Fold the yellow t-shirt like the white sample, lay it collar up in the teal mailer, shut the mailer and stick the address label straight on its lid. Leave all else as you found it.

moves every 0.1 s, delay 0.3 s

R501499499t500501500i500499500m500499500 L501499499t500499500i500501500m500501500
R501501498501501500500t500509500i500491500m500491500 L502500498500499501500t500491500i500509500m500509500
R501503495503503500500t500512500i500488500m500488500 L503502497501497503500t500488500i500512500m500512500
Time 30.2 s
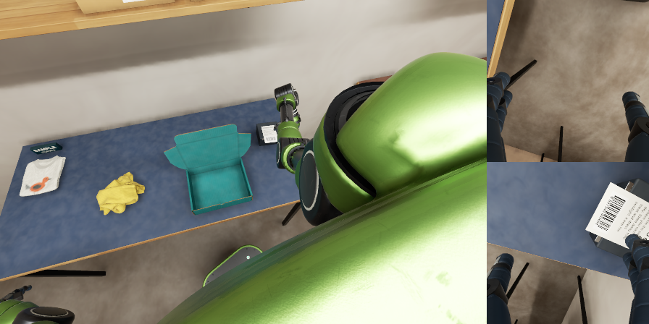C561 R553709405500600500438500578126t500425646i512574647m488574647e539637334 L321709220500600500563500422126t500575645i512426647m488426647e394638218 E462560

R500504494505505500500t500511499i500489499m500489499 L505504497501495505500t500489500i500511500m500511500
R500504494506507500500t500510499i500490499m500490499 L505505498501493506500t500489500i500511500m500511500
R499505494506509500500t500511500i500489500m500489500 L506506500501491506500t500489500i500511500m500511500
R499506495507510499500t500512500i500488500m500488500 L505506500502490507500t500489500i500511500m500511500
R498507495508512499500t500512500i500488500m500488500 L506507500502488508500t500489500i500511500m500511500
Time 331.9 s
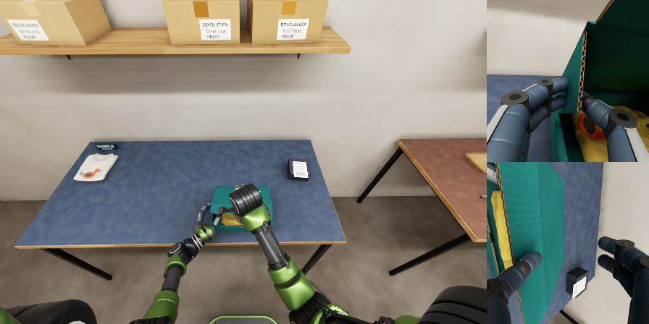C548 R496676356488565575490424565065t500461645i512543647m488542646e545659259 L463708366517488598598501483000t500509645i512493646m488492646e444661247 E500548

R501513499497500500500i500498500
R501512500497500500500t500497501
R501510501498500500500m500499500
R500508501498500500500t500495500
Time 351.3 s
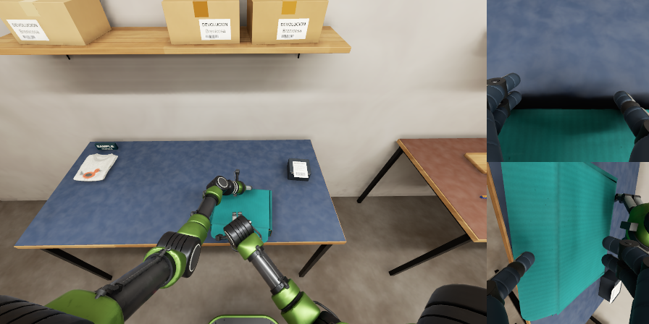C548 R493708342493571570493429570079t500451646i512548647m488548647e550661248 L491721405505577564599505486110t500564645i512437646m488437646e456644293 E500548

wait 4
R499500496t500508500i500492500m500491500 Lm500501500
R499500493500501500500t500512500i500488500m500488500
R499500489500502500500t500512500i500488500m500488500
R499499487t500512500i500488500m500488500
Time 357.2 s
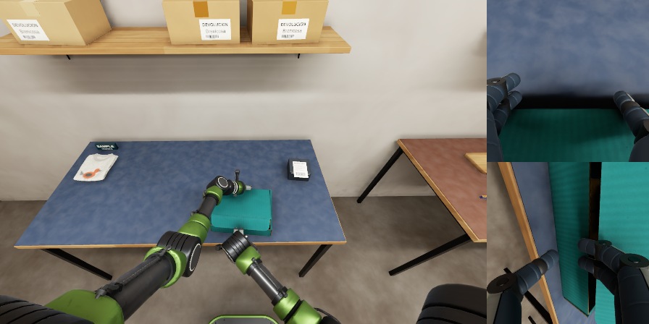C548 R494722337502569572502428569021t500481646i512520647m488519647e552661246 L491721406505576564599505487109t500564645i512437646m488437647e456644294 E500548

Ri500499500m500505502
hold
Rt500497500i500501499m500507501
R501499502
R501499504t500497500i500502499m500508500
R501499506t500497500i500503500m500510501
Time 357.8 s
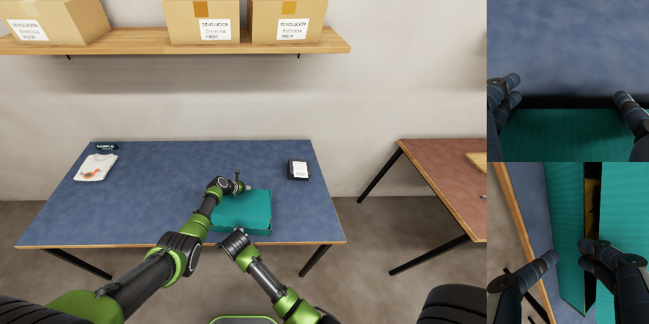C548 R494721338502569572502428569021t500481646i512520648m488519647e552661247 L491721406505577564599505487109t500564646i512437646m488437647e456644294 E500548

R501500508t500497500i500503500m500511501 Lm500500499
R501500509t500496500i500504500m500512501
R501500509i500504500m500512501
R501500509t500496500i500505500m500512500 Lm500499500
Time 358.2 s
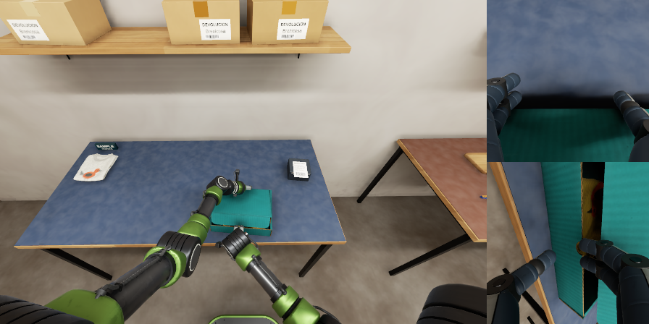C548 R494721339502569572502428569028t500477646i512522647m488522647e551661247 L491721406505577564599505487109t500564646i512437646m488437647e456644294 E500548

R502500509t500496500m500511500
R502501510t500495500i500504500m500511500
R502501510t500496500i500504500m500509500
R501502509t500496500i500505500m500509500 Lm500500501
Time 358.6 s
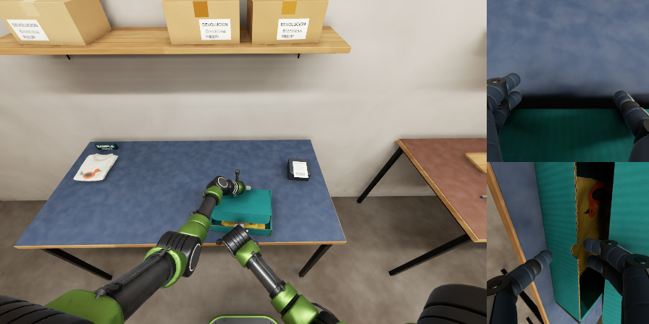C548 R494721342502569572502428569039t500472646i512527647m488531647e550661249 L491721406505577564599505486109t500564646i512437646m488437646e456644294 E500548

R501502508t500497500
R501501507m500506500
R501500507m500503500
Rm500501500
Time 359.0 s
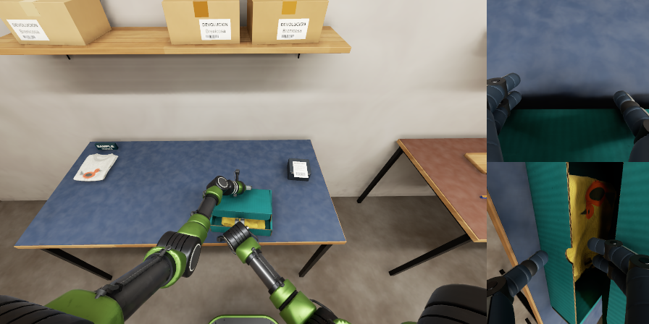C548 R495722345502569572502428569050t500467646i512532647m488537647e549661251 L491721405505577564599505487110t500564646i512437646m488437647e456644293 E500548

Rm500499500
R500500498
R500500495m500498500
R499500489m500498500
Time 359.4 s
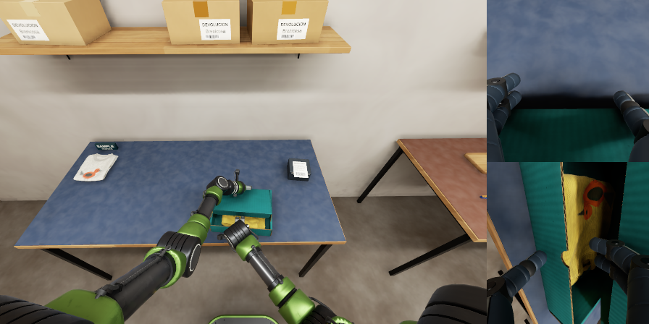C548 R495722347502569573502427569052t500466646i512533647m488539646e548661252 L491721406505577564599505487110t500564646i512437646m488437647e456644294 E500548

R499500486m500498500 Lm500501500
R499499483m500498501
R499499481 Lm500501499
R498500480m500499501
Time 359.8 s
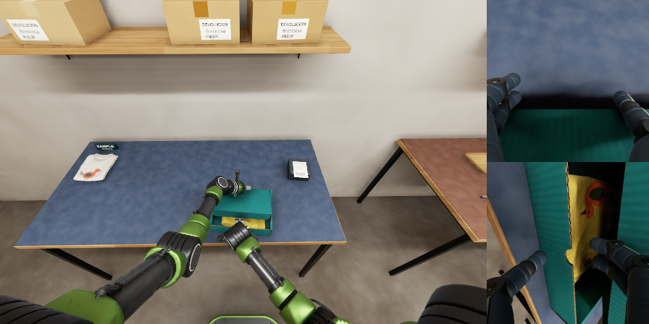C548 R494722345502569572502427569051t500466646i512533647m488536646e549661251 L491721405505577564599505487110t500564646i512437646m488437647e456644293 E500548

R498500480m500498500
R498500480
R499498480
R498498481
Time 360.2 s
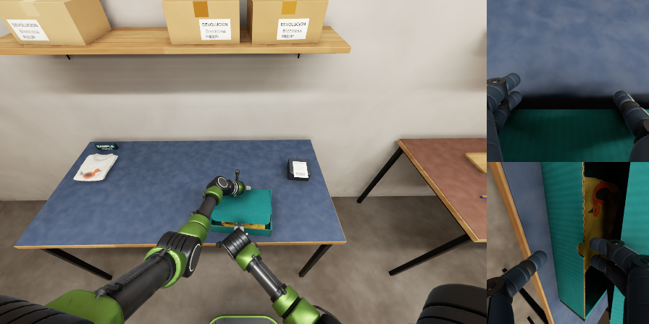C548 R494722338502569572502428569050t500466646i512533647m488534647e551661247 L491721405505577564599505486109t500564646i512437646m488438646e456644293 E500548

R499497482 Lm500499501
R499497486
R499497489
R500498493
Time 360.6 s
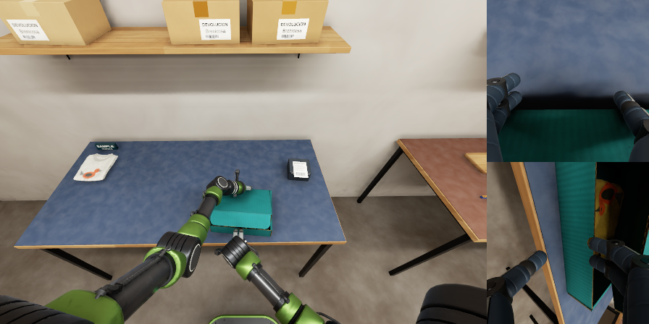C548 R493722332502569572502428569049t500466646i512533647m488533647e554661244 L491721405505577564599505486109t500564645i512437646m488438646e456644293 E500548

hold
Lm500501500
hold
hold
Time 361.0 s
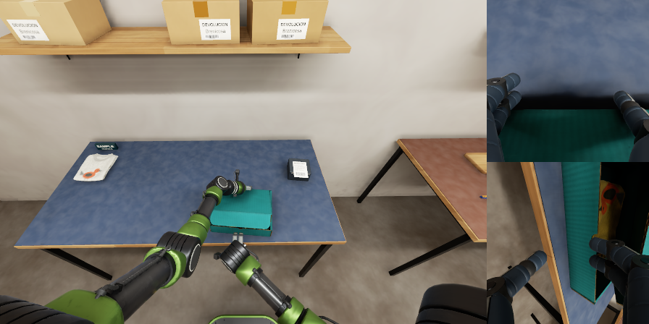C548 R493721328502569572502428569049t500466646i512533647m488533647e556661242 L491721405505577564599505486110t500564645i512437646m488436647e456644293 E500548

R501495499t500496500i500504500m500504500
R502490499
R504483499500499500500i500503500
R506479499
R507475499500498500500
R508473499
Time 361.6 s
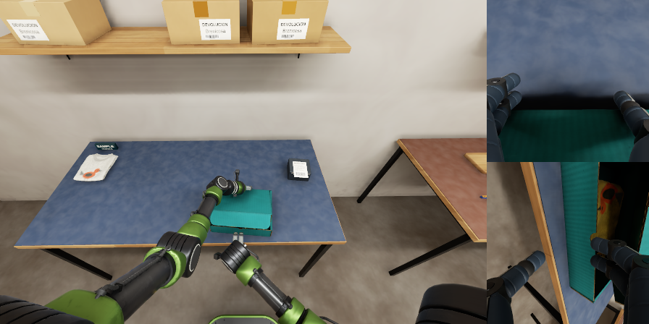C548 R494720328502569572502428569054t500464646i512535647m488535647e556661242 L491721405505577564599505486110t500564645i512437646m488437647e456644293 E500548

R508472499500498500500
R508471500500498500500
R507471501
R506471502500498500500 Lm500500499
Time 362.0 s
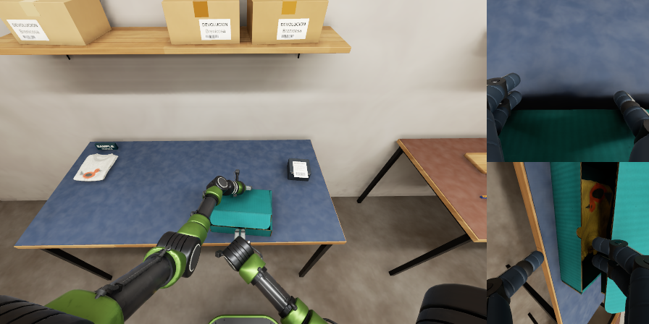C548 R496712328500569572500428569057t500463646i512536647m488536647e558661240 L491721405505577564599505486110t500564645i512437646m488437647e456644293 E500548

R506473507
R505475512
R505479518499500499500
R505482521
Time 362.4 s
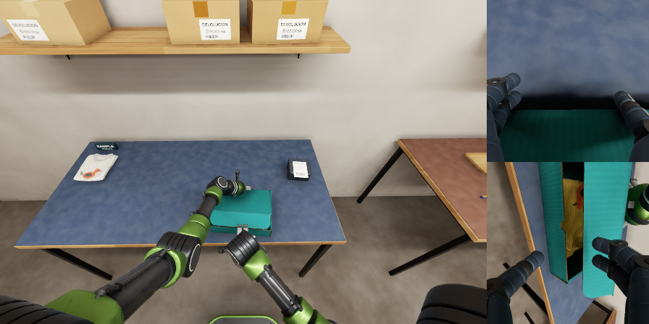C548 R498702329498570572499428570057t500463646i512536647m488536647e559661239 L491721405505577564599505486110t500564645i512437646m488437647e456644293 E500548

R504487524 Lt500499500
R503492526 Lm500500501
R500497526
R498501524
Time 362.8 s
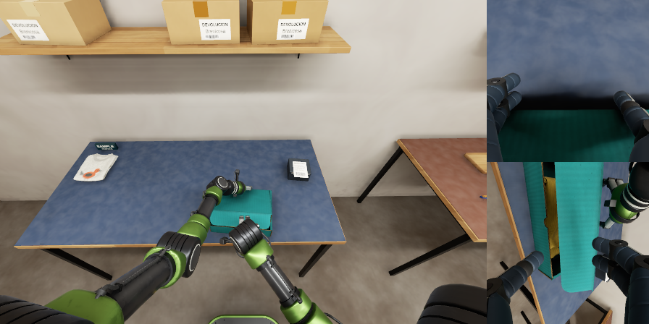C548 R500694335498570571498429570057t500463646i512536647m488536647e555661243 L491721405505577564599505486110t500564645i512437646m488437646e456644293 E500548

R497503519
R497504514
R498506509 Lt500501500
R499508506i500499500m500499500
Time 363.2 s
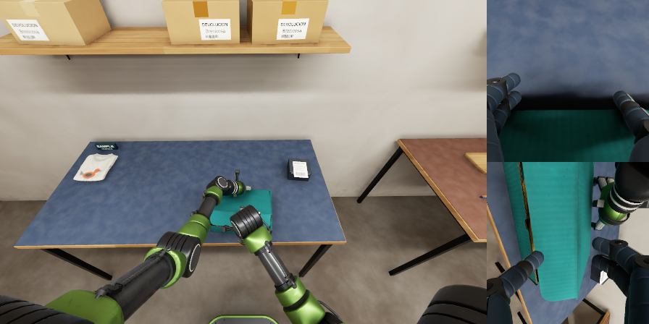C548 R500692344498571571498429571057t500463646i512536647m488536647e551661249 L491721405505577564599505486109t500564645i512437646m488437647e456644293 E500548

R500509503t500506499i500495499m500495499
R500511502t500513497i500490498m500490498
R500512502t500520495i500485497m500485497
R501512502t500520495i500484497m500484497
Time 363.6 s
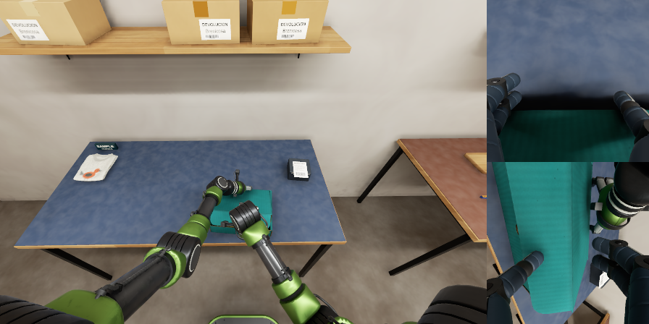C548 R499694348498571571498429570057t500462646i512536647m488536647e549661252 L491721405505577564599505486110t500564645i512437646m488437647e456644293 E500548

R501511503t500495503i500503502m500503502
R501510504t500489505i500506503m500506503
R501510505t500487505
R501509505t500498501i500500501m500499500 Lt500499500m500500499
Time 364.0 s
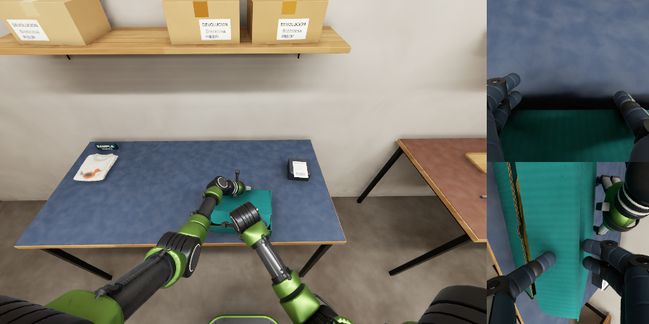C548 R499698349498571571498429571024t500480641i512522644m488522644e549661252 L491721405505577564599505486110t500564645i512437646m488437647e456644293 E500548

R502508505t500507498i500496499m500495499
R502508505t500515496i500491498m500491498
R501508504t500515496i500491498m500491498
R501508503t500500501i500502501m500503501
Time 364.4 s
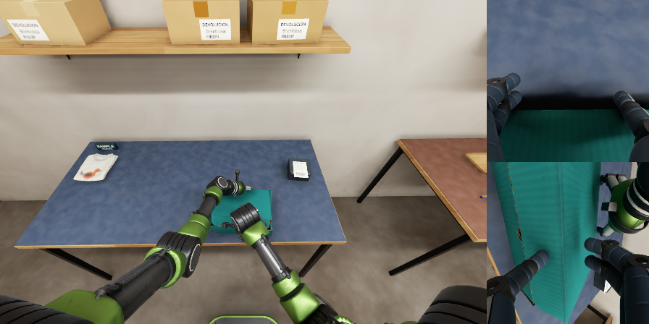C548 R500702351498571571498429571042t500468647i512527647m488527647e549660253 L491721405505577564599505486110t500564645i512437646m488437647e456644294 E500548

R500509502t500495502i500505501m500506501 Lt500501500
R500508501t500493502
R501506501t500496501 Lm500499501
R501503501
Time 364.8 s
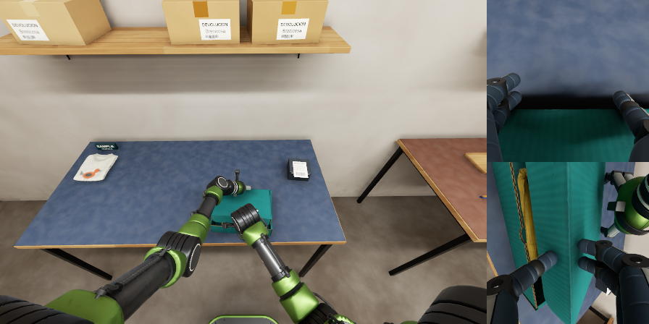C548 R500705352498571570498429571024t500479644i512520646m488520645e548660253 L491721406505577564599505487109t500563645i512437646m488437646e456644294 E500548

Lt500501500
Rt500502501
Lm500501500
Rt500504500
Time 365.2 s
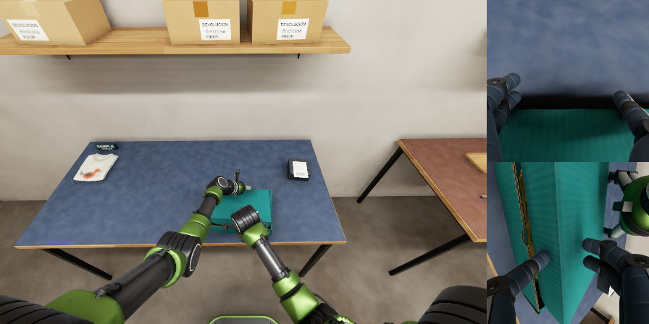C548 R500707352498571571498429571038t500470646i512525647m488525646e548660253 L491721406505577564599505487109t500564646i512437646m488436647e456644294 E500548

R500501501
R500503501t500505499
R500506501
R500508500t500505499
R500509500
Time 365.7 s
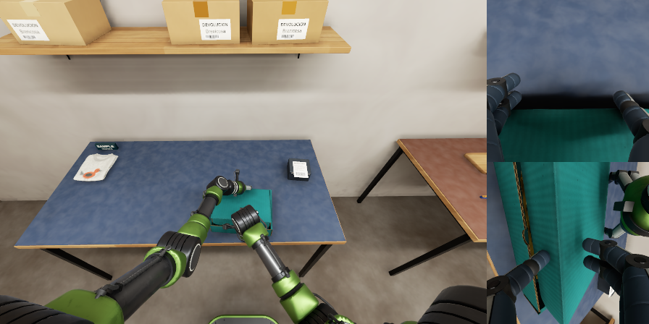C548 R500708352498571570498430571038t500470646i512525647m488526646e548660253 L491721406505576564599505487109t500564646i512437646m488437647e456644294 E500548

R500509500t500504500 Lt500501499
R500508500
R500507499 Lt500502499
R500505498500500501500
